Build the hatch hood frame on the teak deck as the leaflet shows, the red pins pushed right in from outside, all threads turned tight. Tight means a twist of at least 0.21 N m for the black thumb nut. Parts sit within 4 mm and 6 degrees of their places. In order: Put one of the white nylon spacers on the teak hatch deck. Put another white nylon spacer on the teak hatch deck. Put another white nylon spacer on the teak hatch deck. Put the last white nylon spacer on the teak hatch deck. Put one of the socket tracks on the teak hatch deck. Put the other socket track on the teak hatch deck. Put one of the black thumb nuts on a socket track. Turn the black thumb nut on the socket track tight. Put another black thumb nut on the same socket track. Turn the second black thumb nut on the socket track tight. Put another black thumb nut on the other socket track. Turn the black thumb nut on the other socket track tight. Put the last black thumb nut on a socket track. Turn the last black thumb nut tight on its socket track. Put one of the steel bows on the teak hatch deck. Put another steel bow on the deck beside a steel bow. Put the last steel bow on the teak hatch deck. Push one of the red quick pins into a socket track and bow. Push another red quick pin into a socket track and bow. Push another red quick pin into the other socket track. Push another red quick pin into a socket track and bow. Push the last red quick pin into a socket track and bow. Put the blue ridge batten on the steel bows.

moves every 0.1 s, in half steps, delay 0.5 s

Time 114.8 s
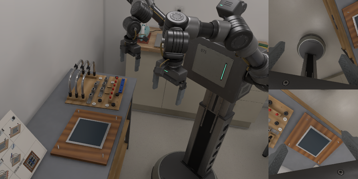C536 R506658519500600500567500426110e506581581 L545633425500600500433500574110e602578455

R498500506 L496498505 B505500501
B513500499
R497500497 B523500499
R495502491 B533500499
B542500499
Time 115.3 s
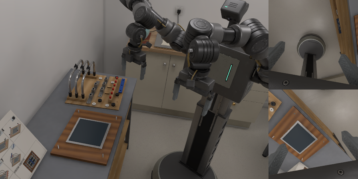C536 R511658501500600500577500436110e502581562 L562633413500600500423500564110e615578451

B550500499
B556500499
B560500499
B562500499
B564500499
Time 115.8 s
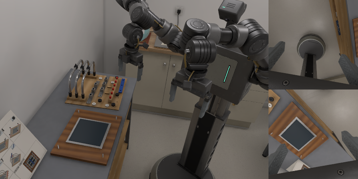C536 R504657494500600500577500436110e493581552 L555632406500600500424500564110e605578441

B563500499
B563500499
B559500499
B552500499
B546500499
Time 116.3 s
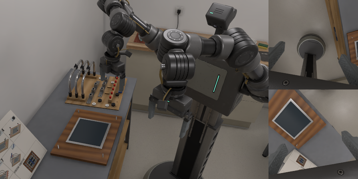C536 R485658472500600500576500435110e477581533 L536633384500600500424500565110e588578421

B538500499
B529500499
B519500500
B510500500
B502500496
